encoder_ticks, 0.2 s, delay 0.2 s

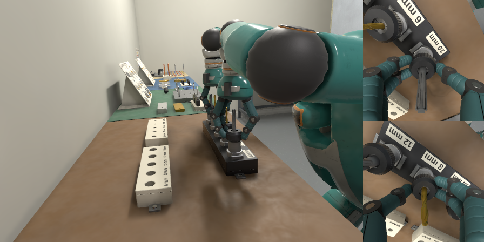R joints 127 85 -82 132 -69 86 127, 372 -199 964, 0 1 -100, -61 80 0, 33, tips 0 -26 145, 12 25 146, -12 25 147. L joints 116 48 -62 120 -77 99 -123, 372 37 963, 2 1 -100, -73 68 -1, 34, tips 0 26 145, 12 -25 146, -12 -24 147. Torso joints 394. Base. Camera 541 635 1175, -6 -96 -27, -99 8 -7
3488,3013,1118,3555,1264,3022,3494,33,0,-26,145,12,25,146,-12,25,147,3368,2592,1339,3418,1170,3173,650,34,0,26,145,12,-25,146,-12,-24,147,394,0,0,2048

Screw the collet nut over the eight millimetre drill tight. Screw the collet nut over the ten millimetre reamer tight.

3512,3013,1088,3556,1268,3013,3816,33,0,-27,145,12,26,146,-12,26,147,3344,2588,1365,3419,1161,3188,325,34,0,27,145,12,-26,147,-12,-26,147,394,0,0,2048
